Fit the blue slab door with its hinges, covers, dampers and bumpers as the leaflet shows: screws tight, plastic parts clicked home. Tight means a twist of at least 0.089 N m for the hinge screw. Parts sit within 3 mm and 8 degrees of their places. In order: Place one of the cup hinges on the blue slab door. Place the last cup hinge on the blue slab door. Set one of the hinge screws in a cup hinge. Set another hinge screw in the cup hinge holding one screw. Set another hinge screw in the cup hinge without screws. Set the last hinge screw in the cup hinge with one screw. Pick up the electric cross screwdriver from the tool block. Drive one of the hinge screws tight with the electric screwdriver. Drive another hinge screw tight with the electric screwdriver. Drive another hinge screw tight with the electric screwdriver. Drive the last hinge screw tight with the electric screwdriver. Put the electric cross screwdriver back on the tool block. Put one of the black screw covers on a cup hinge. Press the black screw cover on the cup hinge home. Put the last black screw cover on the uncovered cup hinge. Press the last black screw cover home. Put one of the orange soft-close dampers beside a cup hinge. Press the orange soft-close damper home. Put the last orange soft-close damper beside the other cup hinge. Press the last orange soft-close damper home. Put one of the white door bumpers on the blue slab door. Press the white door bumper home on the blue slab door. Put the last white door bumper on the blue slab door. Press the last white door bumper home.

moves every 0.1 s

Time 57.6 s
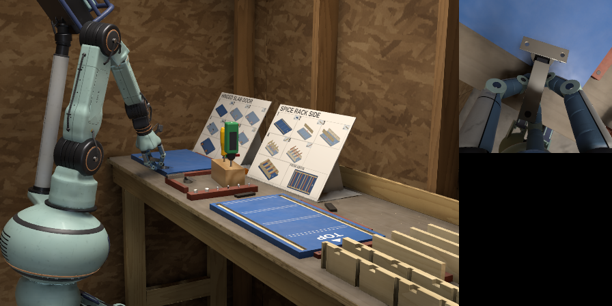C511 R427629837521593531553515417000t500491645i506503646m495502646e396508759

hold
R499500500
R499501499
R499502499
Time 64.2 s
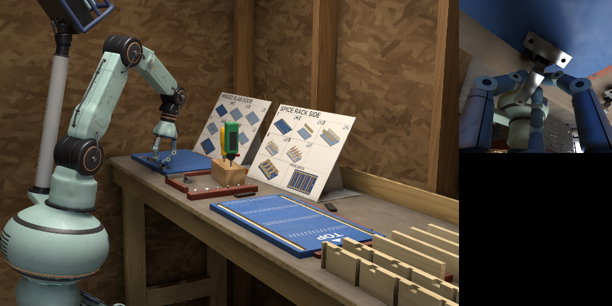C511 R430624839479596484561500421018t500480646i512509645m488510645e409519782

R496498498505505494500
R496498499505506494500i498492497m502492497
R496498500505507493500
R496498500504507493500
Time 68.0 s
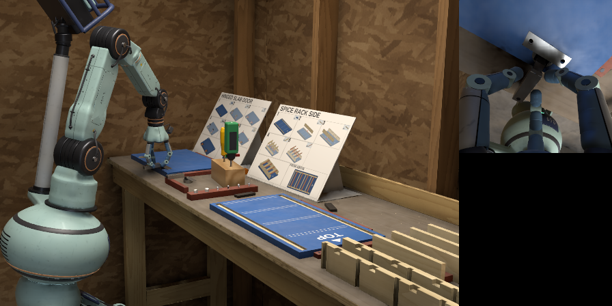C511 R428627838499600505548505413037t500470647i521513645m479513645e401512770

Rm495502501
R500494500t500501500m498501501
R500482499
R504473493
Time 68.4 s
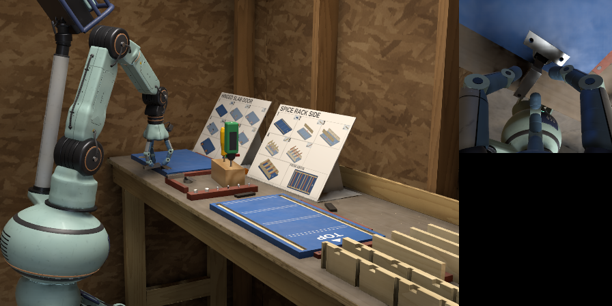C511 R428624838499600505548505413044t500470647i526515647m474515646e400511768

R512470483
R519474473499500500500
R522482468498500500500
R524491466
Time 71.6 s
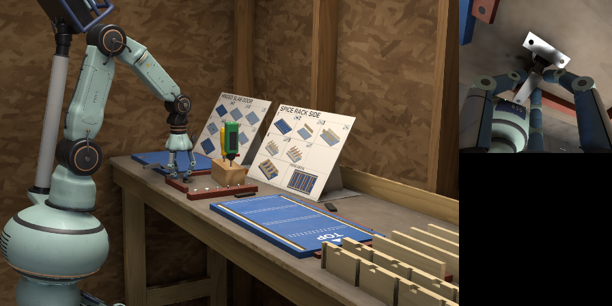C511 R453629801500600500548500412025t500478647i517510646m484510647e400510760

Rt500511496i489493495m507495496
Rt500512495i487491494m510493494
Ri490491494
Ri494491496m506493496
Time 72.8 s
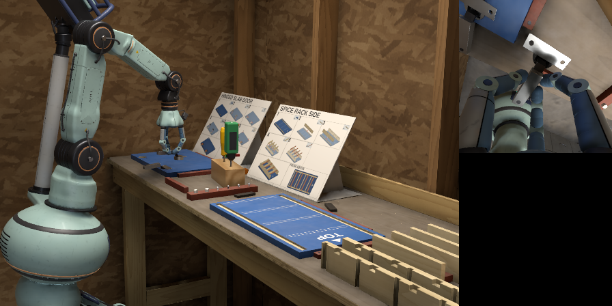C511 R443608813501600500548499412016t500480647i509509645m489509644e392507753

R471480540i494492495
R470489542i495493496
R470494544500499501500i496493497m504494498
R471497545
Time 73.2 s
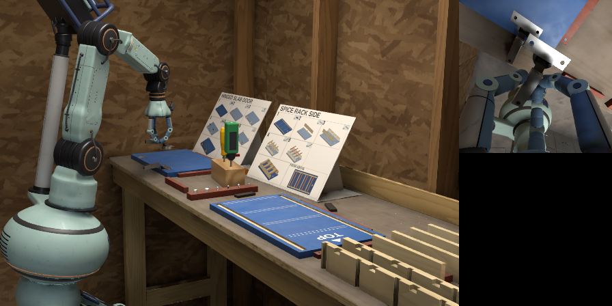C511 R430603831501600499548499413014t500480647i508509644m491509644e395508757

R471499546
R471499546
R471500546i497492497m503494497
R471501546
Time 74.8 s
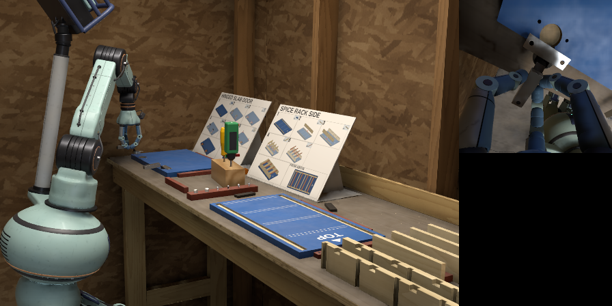C511 R394620888500600499548499413014t500480647i508509644m491509644e394529806

R500500500501500500500
R501501500
R507503503503499502500
R513506506504499504500
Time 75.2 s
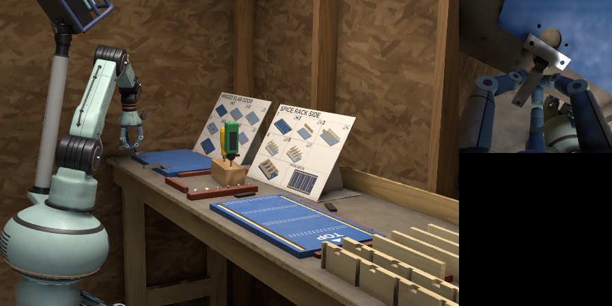C511 R396621889498600502549503413014t500480647i508509644m491509644e394529805

R515506506504499504500
R512506505504499503500
R506506503503499502500
R502505501
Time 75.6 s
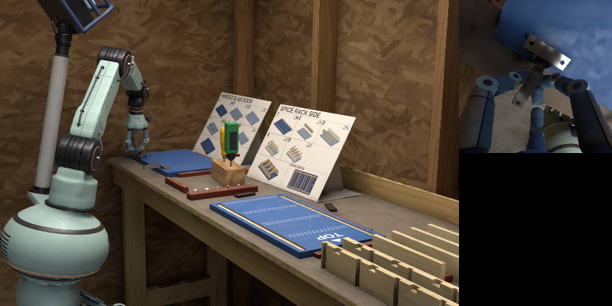C511 R400624891494600507550509414014t500480647i508509644m491509644e398529806

hold
R500501500
hold
R501500500501500499500
R501501501
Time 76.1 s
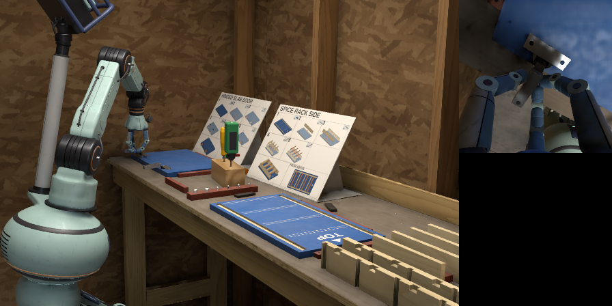C511 R400624891494600507550509414014t500480647i508509644m491509644e398529806

R500501500500500499500
R500502500501500498500
R499502500
R499501499501500498500
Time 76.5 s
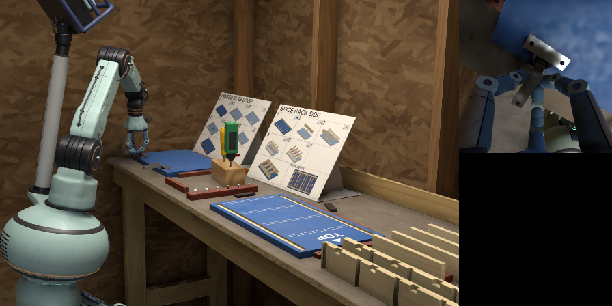C511 R400625891496600509550509414014t500480647i508509644m491509644e397529805

R499501499501500498500
R499501500
hold
hold
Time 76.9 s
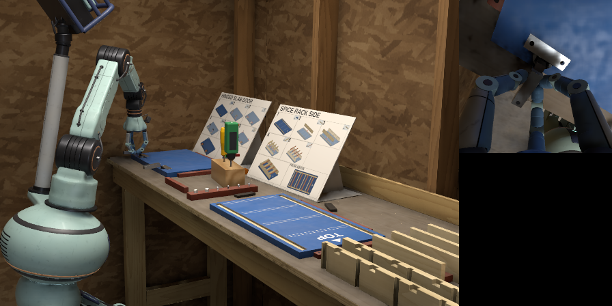C511 R400625891498600509551509414014t500480647i508509644m491509644e397529805

hold
R500502499500500499500
R500504499501500498500
R499504500501500498500
R499503500501500498500
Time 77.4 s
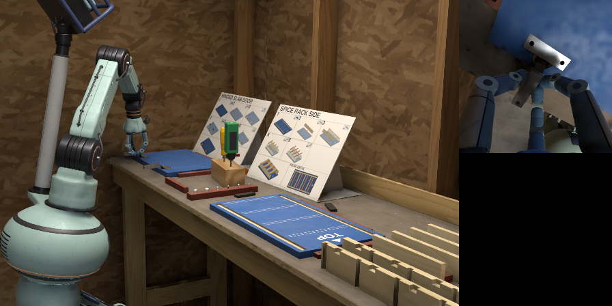C511 R400627891500599510551509414014t500480647i508509644m491509643e396529805

hold
hold
R500500500
hold
Rt500509497i497495498m503496498
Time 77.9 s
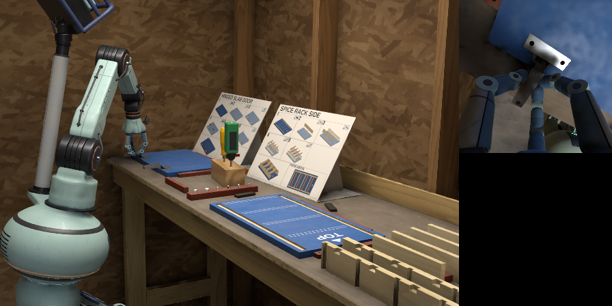C511 R400627891501599511551509414014t500480647i507509644m491509644e396528805

Rt500503499i499498499m501499499
Rt500499500i501501500m499500500
Rt500497500i503502500m497501500
Rt500495499i505502500m495502500
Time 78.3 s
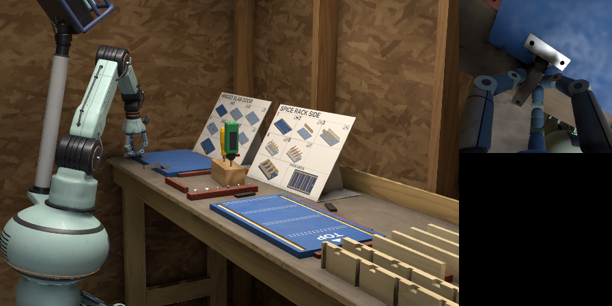C511 R400627891501599511551509414018t500477648i509511644m490510644e396528805

Rt500489499i515506502m486506502
Rt500493499i515504502m487505502
Ri512503502m489503502
hold
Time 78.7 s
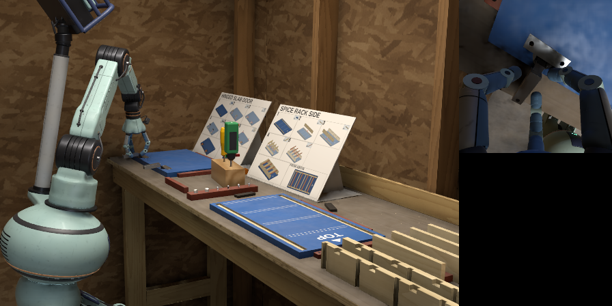C511 R400627891501599511551509414042t500469646i524515646m476515646e396528805

Rt500501500
R500498500
R500488500i501500500
R500478500
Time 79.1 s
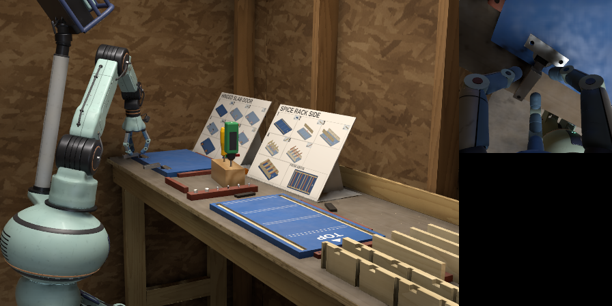C511 R400624891501599511551509414043t500470646i525515646m475515646e396528804

R500483500
hold
R500500500
hold
Ri501500501m499501501
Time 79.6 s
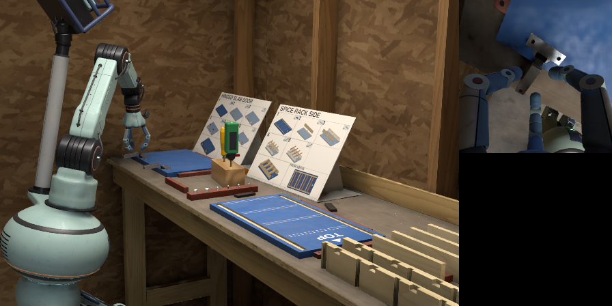C511 R400621891501599511551509414043t500470646i526515646m475515646e396527803

Rt500492503i507504503m493504503
Rt500475505i521512505m478512505
Rt500463503i535520502m464520502
Rt500459498i537522498m462522498
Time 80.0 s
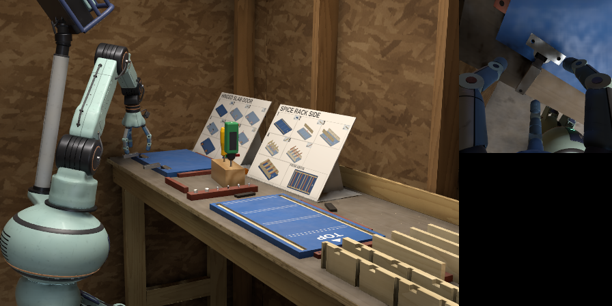C511 R400621891501599511551509414103t500440651i551530651m448529651e396527803

Ri527515495m474516495
Rt500484496m487508496
Ri505503498
hold
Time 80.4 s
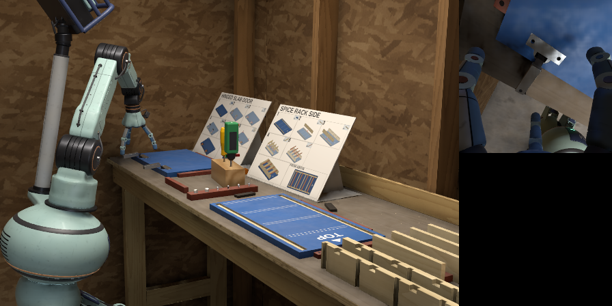C511 R400621891501599511551509414142t500418647i571541647m430541647e396527803

R501500499t500503500i497499500m502498500
R507496488501500500500t500513500i489494500m510494500
R515491473501501500500
R520488464502503500500t500510499i491495499m509495499
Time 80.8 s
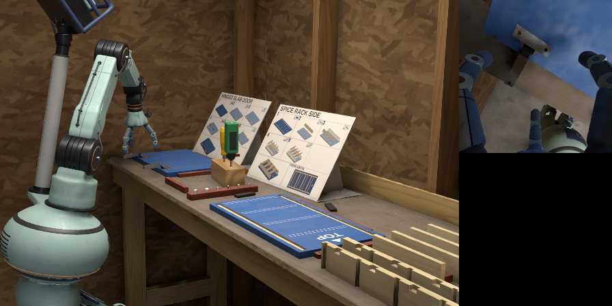C511 R404618883501599512550510414125t500430647i561535647m439535647e397523797

R521488464502506500500t500506499i491495499m509495499
R522490466502508500500t500505500i491494500m510495500
R524492467503508500500t500505500i490494500m510494500
R526495467504508499500t500506500i489494500m511494500
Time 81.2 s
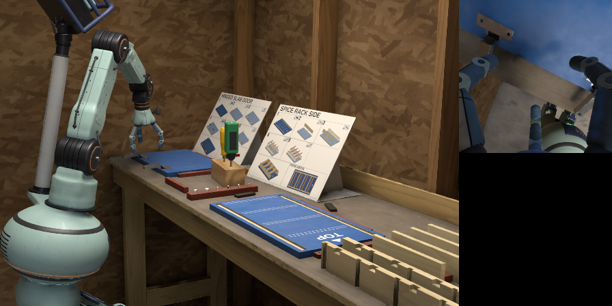C511 R414614869503598517540515409103t500437647i550529647m450529647e399515782

R528498468504508499500t500507500i490494500m510494500
R528499468504508499500t500508500i490494500m510494500
R525497467504508498500t500509500i490494495m510494495
R522495465503508498500t500509500i490494492m510494492
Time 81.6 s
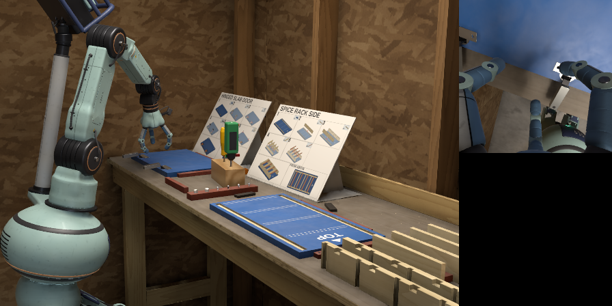C511 R426613854507597523529520406076t500447647i537521644m463521644e398511768

R520493464503508499500t500509500i489493487m512493487
R520492463502508499500t500511495i490494490m510494490
R519491463501508499500t500512492i490495494m510494494
R518491463499508499500t500512489i491495498m509495498
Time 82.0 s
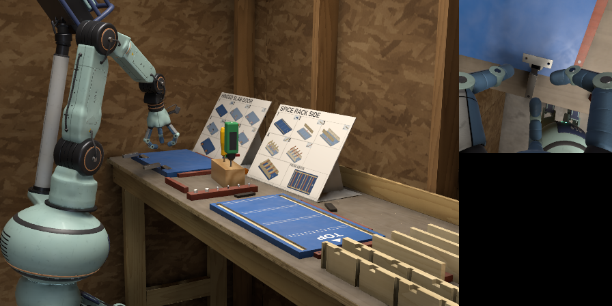C511 R435609838511596525517523404047t500461641i524514633m476514633e394508755

R518490463498508499500t500513490i489494499m510494499
R518490463498508500500t500510494i495497500m505497500
R518491464499508500500t500507497i495497500m504497500
R519491464498508500500t500505499m503499500
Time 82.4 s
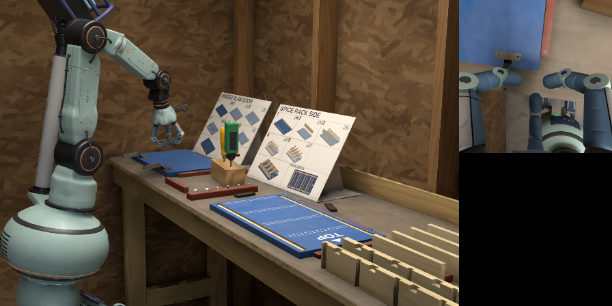C511 R443605822514596523505522403028t500473633i517510633m483509633e387506746

R519491464498508500500t500504500m502499500
R519490463498509500500t500504500
R519490463498509499500i499499499m501499499
R519491463497508499500t500504499i496498498m504498498
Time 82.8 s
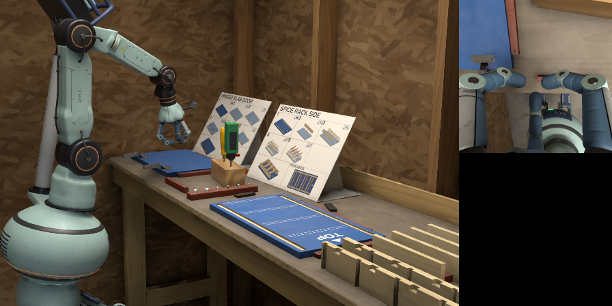C511 R452601805517597519493520402022t500478633i515508632m485509632e379506743

R520492465497508500500t500501500i499500500m501500500
R521492466497508500500t500503499i497498499m503498499
R521492465497508499500t500501500i501501501m499500501
R521493465498509499500t500503500i502501501m498501501
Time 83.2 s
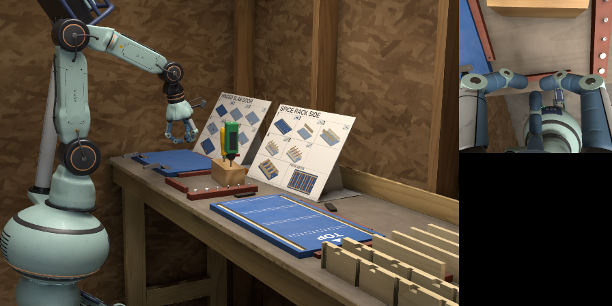C511 R461597790519597514481517403017t500480632i513508632m487507632e375506746

R522494466498509500500
R525496467497508501500
R528497467497508502500
R530500470497508502500
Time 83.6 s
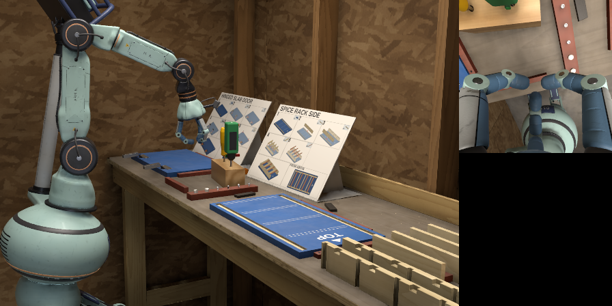C511 R472596775518598509468514406019t500482632i515509633m485509633e379506751

R531503473497508503500
R534508479497508504500
R537514485497509505500
R537519493498509505500
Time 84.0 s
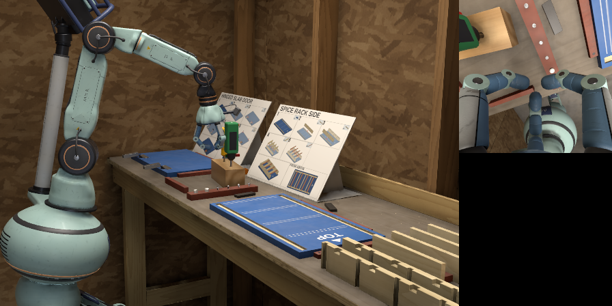C511 R488600766511599503455508411019t500482632i515509633m485509633e396508755

R536522499498508505500
R534525504499506505500
R532527508499503505500
R530528511499501504500
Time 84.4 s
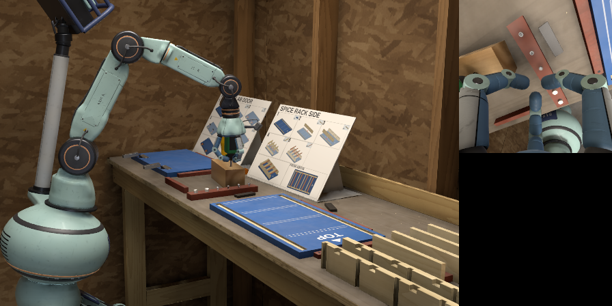C511 R502612769503600500449502414019t500482632i515509633m485509633e417515758

R530528513499500502500
R528529514500500501500
R526528513500500501500
R517519509
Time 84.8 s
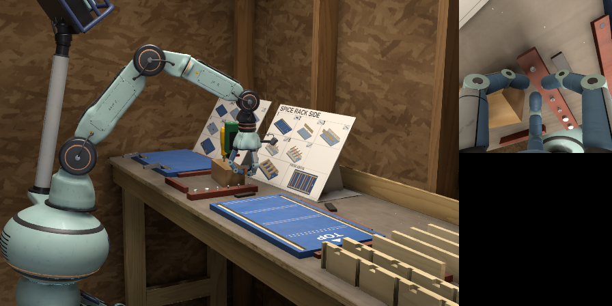C511 R514624774499600499448499414019t500482632i515509633m485509633e433526761

R506507504
hold
hold
R501510500
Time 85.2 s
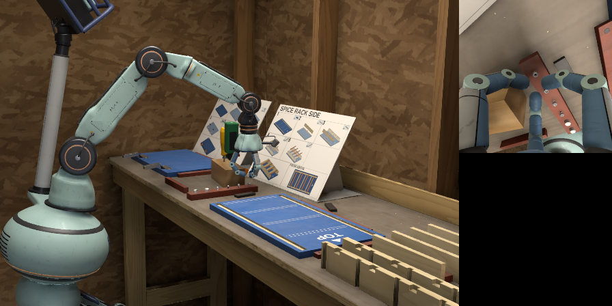C511 R514625775500600500449500414019t500482632i515509633m485509633e435527762

R502520500
R502520500
R500514500
R499508500
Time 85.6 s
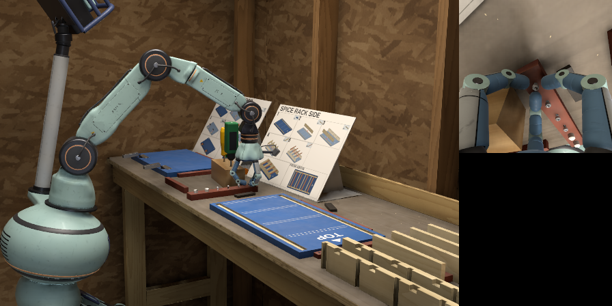C511 R514633775500600500449500414019t500482632i515509633m485509633e438529762

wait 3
R500501500
R501502500
hold
hold
R500501500t500505500i496497500m504498500
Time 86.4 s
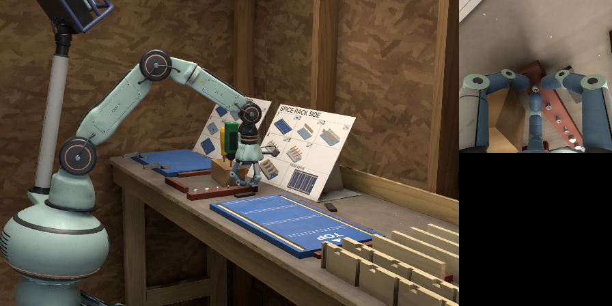C511 R515633775500600500449500414019t500482632i515509632m485509632e438530762

hold
Ri496497500m504498500
Rt500504500i496498500m504498500
Rt500504500i496498500m504498500
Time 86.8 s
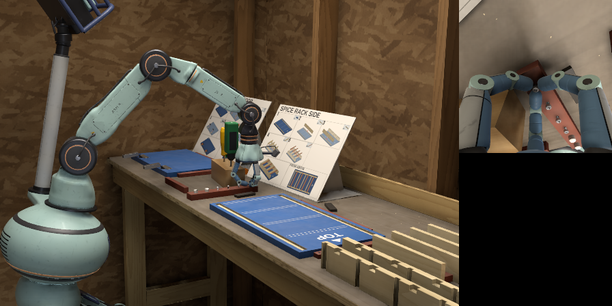C511 R515633775500600500449500414009t500488632i510506632m489506632e438530762

Rt500504500i496498500m504498500
Rt500500499i499499499m501499499
Rt500501498i497498497m503498497
hold
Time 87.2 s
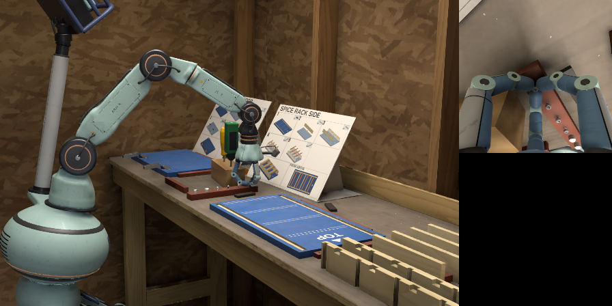C511 R515633775500600500449500414006t500489632i509505632m490506632e438530762

hold
R500500500m502499499
R500495500i498499499
R500487500500499500500
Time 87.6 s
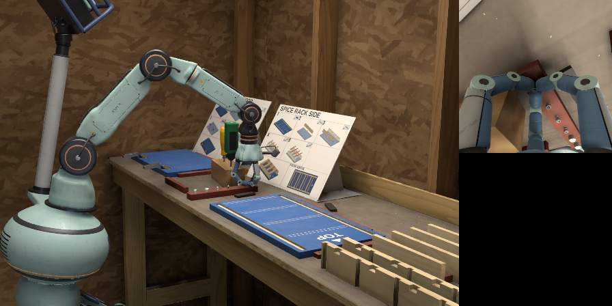C511 R515632775500600500449500414006t500489632i509505632m490506632e438529762

R501470503500493500500
R502455506500486500500
R503448508500482500500
R503448509500482501500
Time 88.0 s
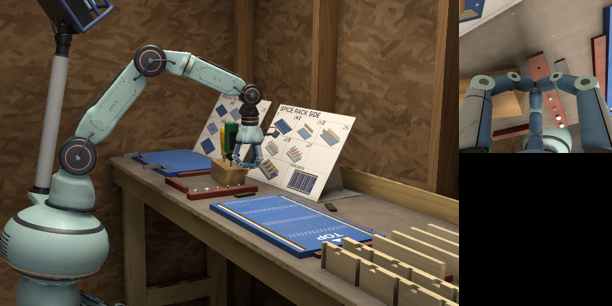C511 R516615777501600500465500406006t500489632i509505632m490506632e433526762

R502448512500482501500
R501449515500482500500
R499450519500482500500
R497454522500482500500
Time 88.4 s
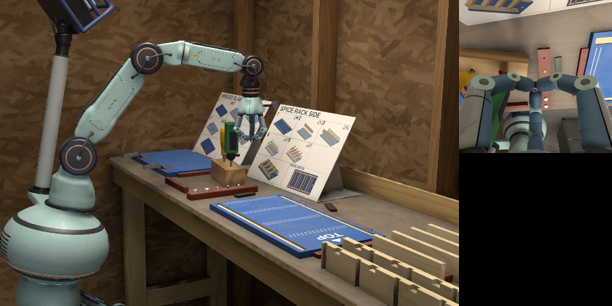C511 R516592784500600500492500400006t500489632i509505632m490506632e431524763

R492459528500482501500
R486465535500482501500
R480475540500482500500
R474486542500483500500
